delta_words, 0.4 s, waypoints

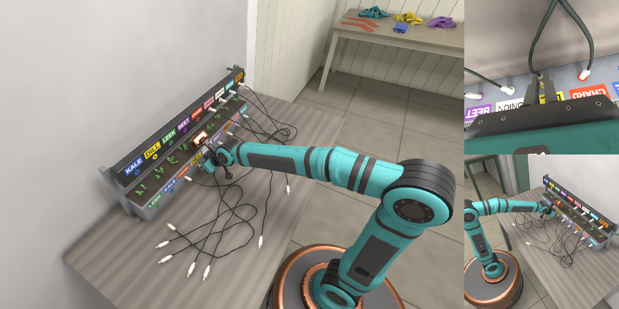R -142 788 685, -55 76 35, -53 1 -85, 11. Camera 833, -1 72 69, 100 2 0

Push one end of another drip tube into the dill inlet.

R left 13 away 8 close 11
